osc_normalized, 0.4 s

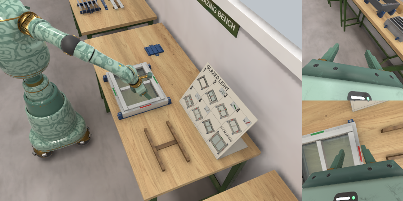R 248 -817 987, 41 -23 -88, -50 -87 0, 52. L 341 506 1005, 74 35 -58, 42 -91 -2, 80. Base. Camera -462 -1409 2017, 51 40 -76, 62 -78 0

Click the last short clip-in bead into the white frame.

[-0.159, 0.097, 0.518, 0.006, 0.009, -0.004, -0.64, 0.000, 0.000, 0.000, 0.000, 0.000, 0.000, -0.46, 0.000, 0.000, 0.000]
